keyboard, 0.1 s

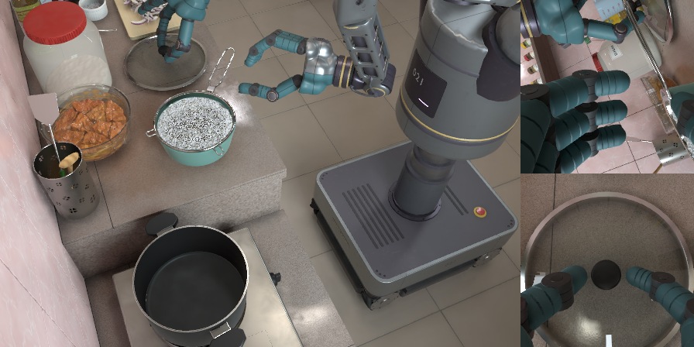R -281 1059 1264, -45 87 -21, -41 1 91, 48, tips 0 -40 232, 37 164 206, 0 36 234, -37 164 206. L -16 944 1098, -96 2 28, -11 88 -45, 57, tips 0 97 232, 37 12 215, 0 11 215, -37 11 215. Camera 1958, 1 80 59, 100 -1 0

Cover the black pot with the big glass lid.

R> f1 x17 thumb 0 1 0 L> d5 r6 s9 l1 x1
